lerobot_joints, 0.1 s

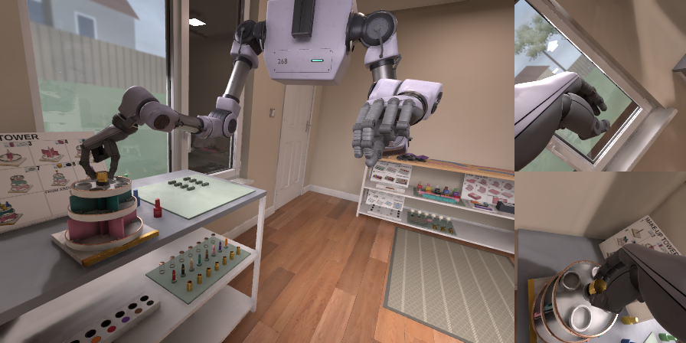R joints 15 6 84 -22 -76 52, 543 -386 194, 1 2 -100, 62 -78 -1, 23, tips 15 27 124, 22 64 126, 5 64 125, -12 43 56, -28 40 51. L joints -8 17 128 30 -48 -20, 504 258 335, 56 -9 -82, -73 42 -54, 15, tips 15 -32 124, 22 -62 125, 5 -62 125, -11 -40 66, -27 -38 60. Torso joints 667. Base. Camera 935 255 390, -88 -40 -24, -43 90 8
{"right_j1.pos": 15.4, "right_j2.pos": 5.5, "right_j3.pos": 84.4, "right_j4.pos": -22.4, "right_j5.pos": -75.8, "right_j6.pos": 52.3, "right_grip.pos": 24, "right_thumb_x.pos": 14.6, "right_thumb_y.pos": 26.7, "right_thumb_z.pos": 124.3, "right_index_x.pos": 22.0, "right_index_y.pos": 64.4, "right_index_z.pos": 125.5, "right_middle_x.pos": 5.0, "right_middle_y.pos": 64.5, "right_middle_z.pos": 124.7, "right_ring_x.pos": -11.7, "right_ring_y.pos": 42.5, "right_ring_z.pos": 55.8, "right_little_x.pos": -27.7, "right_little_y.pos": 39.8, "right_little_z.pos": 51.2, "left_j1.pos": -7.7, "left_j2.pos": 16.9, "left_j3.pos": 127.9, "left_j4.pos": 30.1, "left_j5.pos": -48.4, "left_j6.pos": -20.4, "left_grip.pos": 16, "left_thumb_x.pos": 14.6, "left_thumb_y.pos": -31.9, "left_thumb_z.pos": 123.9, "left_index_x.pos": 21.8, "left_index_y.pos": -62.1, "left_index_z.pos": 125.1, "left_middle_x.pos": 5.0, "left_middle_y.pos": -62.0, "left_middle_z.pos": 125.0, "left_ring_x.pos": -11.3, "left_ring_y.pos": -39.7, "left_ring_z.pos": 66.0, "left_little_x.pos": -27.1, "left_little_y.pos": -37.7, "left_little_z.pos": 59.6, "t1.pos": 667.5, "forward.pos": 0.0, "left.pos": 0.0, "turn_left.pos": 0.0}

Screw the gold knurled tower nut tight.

{"right_j1.pos": 24.3, "right_j2.pos": 1.4, "right_j3.pos": 70.2, "right_j4.pos": -34.8, "right_j5.pos": -89.0, "right_j6.pos": 81.4, "right_grip.pos": 8, "right_thumb_x.pos": 16.9, "right_thumb_y.pos": 37.5, "right_thumb_z.pos": 121.7, "right_index_x.pos": 21.0, "right_index_y.pos": 57.9, "right_index_z.pos": 124.0, "right_middle_x.pos": 5.0, "right_middle_y.pos": 59.9, "right_middle_z.pos": 123.4, "right_ring_x.pos": -11.6, "right_ring_y.pos": 42.5, "right_ring_z.pos": 55.7, "right_little_x.pos": -27.3, "right_little_y.pos": 39.5, "right_little_z.pos": 51.3, "left_j1.pos": -7.7, "left_j2.pos": 17.0, "left_j3.pos": 127.8, "left_j4.pos": 30.2, "left_j5.pos": -48.4, "left_j6.pos": -20.3, "left_grip.pos": 16, "left_thumb_x.pos": 14.8, "left_thumb_y.pos": -31.8, "left_thumb_z.pos": 123.1, "left_index_x.pos": 21.4, "left_index_y.pos": -62.1, "left_index_z.pos": 125.1, "left_middle_x.pos": 5.0, "left_middle_y.pos": -61.9, "left_middle_z.pos": 124.8, "left_ring_x.pos": -11.5, "left_ring_y.pos": -39.7, "left_ring_z.pos": 66.1, "left_little_x.pos": -27.3, "left_little_y.pos": -37.7, "left_little_z.pos": 59.7, "t1.pos": 667.5, "forward.pos": 0.1, "left.pos": 0.0, "turn_left.pos": 0.0}
